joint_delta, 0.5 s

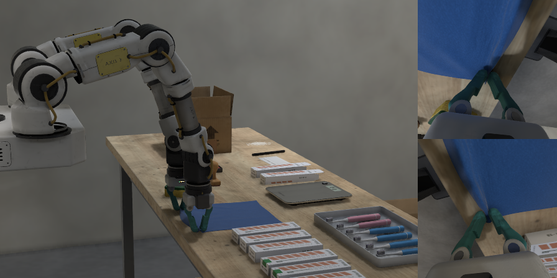R joints -6 67 8 95 -22 20 -61, 449 -91 15, 0 0 -100, 100 0 0, 6. L joints -1 67 13 95 -35 21 -51, 448 95 14, 0 0 -100, -100 -1 0, 2. Torso joints 865. Camera -30 -1735 626, 29 93 -22, 96 -30 0

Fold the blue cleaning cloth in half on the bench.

R501487501517501499502494 L501486500518501497503498
